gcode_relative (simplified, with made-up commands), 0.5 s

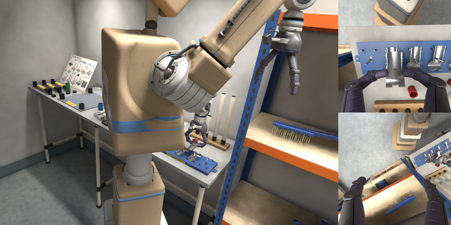R 364 -189 532, 0 0 -100, 0 100 0, 126, tips 0 -74 146, 0 74 147. L 338 158 92, -1 0 -100, -57 82 1, 27, tips 0 22 130, 0 -21 130. Base. Camera -172 -676 670, 35 85 -39, 94 -34 10

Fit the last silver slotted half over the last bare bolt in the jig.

T1 G91 G1 X0.0 Y-1.2 Z-0.1
T2 G91 G1 X39.1 Y-63.6 Z-11.3 A0.2 B0.0 C-0.9 S11.8
